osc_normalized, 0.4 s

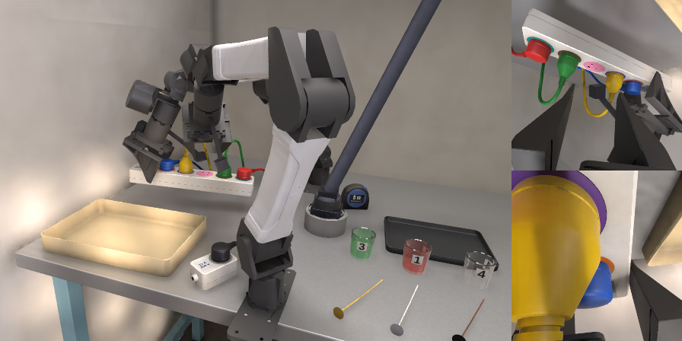R 450 34 81, 44 12 -89, -23 97 2, 62. L 276 84 171, 33 -59 -73, 86 50 -2, 51. Camera -68 803 424, 28 -90 -34, -95 -31 4

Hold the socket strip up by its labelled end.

[-0.078, -0.034, 0.030, -0.026, 0.037, -0.013, -0.38, -0.176, -0.286, 0.041, -0.138, -0.207, -0.328, -0.36]
